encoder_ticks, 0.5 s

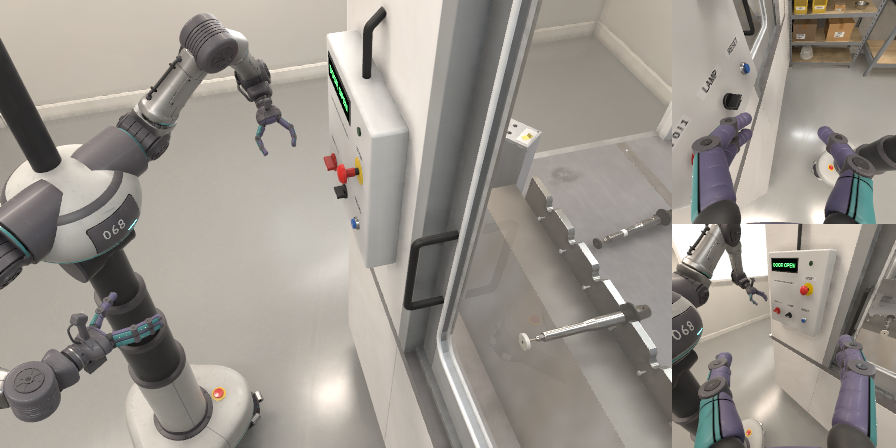R joints 144 64 33 106 15 -58 -14, 315 -139 1300, 3 99 -16, 100 -1 9, 83, tips 0 -50 96, 8 49 97, -8 49 97. L joints 151 27 -74 116 68 -86 -79, 213 379 1190, 68 -48 -56, -65 -75 -14, 54, tips 0 34 96, 8 -31 97, -8 -31 97. Torso joints 499. Camera 832 -377 2036, -35 56 -75, 86 52 -2
3685,2773,2419,3254,2219,1385,1894,83,0,-50,96,8,49,97,-8,49,97,3762,2358,1203,3372,2826,1067,1155,54,0,34,96,8,-31,97,-8,-31,97,499

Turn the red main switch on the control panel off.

3699,2800,2403,3260,2204,1371,1900,83,0,-50,96,8,49,97,-8,49,97,3659,2200,1312,3473,3024,1290,1158,31,0,22,96,8,-19,97,-8,-19,97,499
